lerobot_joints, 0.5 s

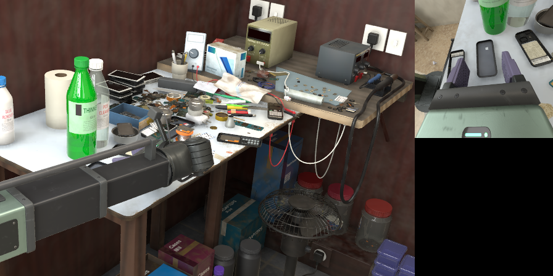R joints 12 131 139 68 -109 83, 680 28 52, -13 93 -35, 99 14 0, 65. Torso joints 396. Base. Camera -282 -785 709, 77 48 -42, 56 -82 9
{"j1.pos": 12.2, "j2.pos": 130.9, "j3.pos": 139.2, "j4.pos": 68.3, "j5.pos": -109.1, "j6.pos": 82.7, "grip.pos": 69, "t1.pos": 396.1, "forward.pos": 0.0, "left.pos": 0.0, "turn_left.pos": 0.0}

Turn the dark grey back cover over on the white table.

{"j1.pos": 12.2, "j2.pos": 131.0, "j3.pos": 139.3, "j4.pos": 68.6, "j5.pos": -109.2, "j6.pos": 82.7, "grip.pos": 69, "t1.pos": 389.4, "forward.pos": 0.0, "left.pos": -0.1, "turn_left.pos": 0.0}
